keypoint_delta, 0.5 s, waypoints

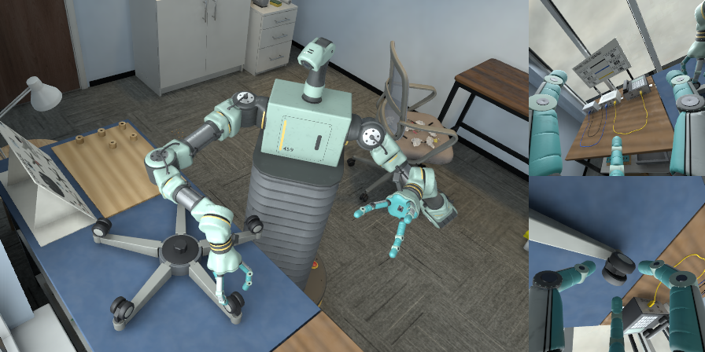R 33 1059 693, 24 94 -24, 65 -34 -68, 69, tips 0 -42 147, 36 21 147, -37 21 147. L 422 805 744, -60 8 -79, -79 4 61, 142, tips 0 82 147, 71 -41 147, -71 -41 147. Base. Camera 1172, 8 66 75, 99 -12 0

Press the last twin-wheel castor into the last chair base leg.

R499487501503498498497502504t500500500i500500500m500500500 L500500500500500499500500499m500500500 B500500500
